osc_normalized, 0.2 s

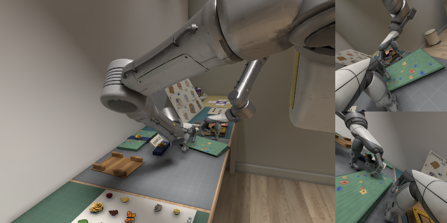R 501 -369 13, 30 12 -95, 95 9 31, 15, tips 16 29 122, 18 73 124, 7 47 80, -11 44 71. L 527 -250 13, 0 -26 -96, -5 96 -26, 27, tips 15 -21 122, 17 -81 124, 7 -47 80, -11 -44 71. Camera 97 542 426, 55 -79 -27, -83 -56 -4

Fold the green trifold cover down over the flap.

[0.028, 0.162, -0.003, 0.000, 0.000, 0.000, 0.71, 0.000, 0.000, 0.000, 0.000, 0.000, 0.000, 0.000, 0.000, 0.000, 0.000, 0.000, 0.000, 0.016, 0.077, 0.001, 0.000, 0.000, 0.000, 0.47, 0.000, 0.000, 0.000, 0.000, 0.000, 0.000, 0.000, 0.000, 0.000, 0.000, 0.000, 0.000]
